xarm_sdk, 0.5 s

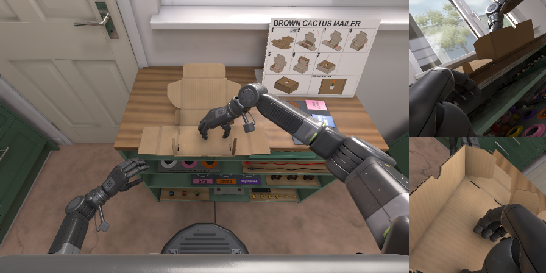R 471 -40 807, 0 0 -100, 1 100 0, 56, tips 16 11 124, 21 83 125, 4 83 125, -12 85 122, -27 84 111. L 353 238 721, 56 -61 -56, -37 42 -83, 60, tips 15 -9 125, 21 -84 125, 4 -84 125, -13 -85 122, -28 -87 109. Base. Head 0 55. Camera 70 1 1399, 56 0 -83, 0 -100 0
right.set_servo_cartesian([471.2, -39.5, 807.0, -179.9, 0.2, 179.5])
right.set_gripper_position(500)
right.move_thumb(15.7, 11.4, 124.3)
right.move_index(21.5, 82.5, 124.9)
right.move_middle(3.8, 83.2, 124.6)
right.move_ring(-12.4, 85.3, 122.0)
right.move_little(-26.9, 84.0, 110.6)
left.set_servo_cartesian([353.3, 237.7, 721.3, -124.0, 0.3, -137.9])
left.set_gripper_position(535)
left.move_thumb(15.1, -8.8, 124.8)
left.move_index(21.2, -84.3, 125.2)
left.move_middle(4.0, -84.1, 124.7)
left.move_ring(-12.9, -84.9, 121.6)
left.move_little(-27.5, -87.0, 109.1)
base.move(0.0, 0.0, 0.0)
head.move(0.0, 55.0)

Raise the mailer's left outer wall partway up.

right.set_servo_cartesian([469.2, -42.4, 795.0, -179.9, -0.1, 179.5])
right.set_gripper_position(514)
right.move_thumb(15.5, 10.4, 123.8)
right.move_index(21.4, 83.6, 125.2)
right.move_middle(3.7, 84.1, 124.9)
right.move_ring(-12.4, 85.1, 121.9)
right.move_little(-27.7, 86.7, 109.5)
left.set_servo_cartesian([383.3, 245.5, 762.7, -126.1, 0.0, -143.0])
left.set_gripper_position(536)
left.move_thumb(14.9, -8.6, 124.8)
left.move_index(21.2, -84.9, 125.9)
left.move_middle(4.1, -83.3, 124.8)
left.move_ring(-12.9, -85.0, 121.6)
left.move_little(-27.2, -86.7, 109.3)
base.move(-0.1, 0.0, 0.0)
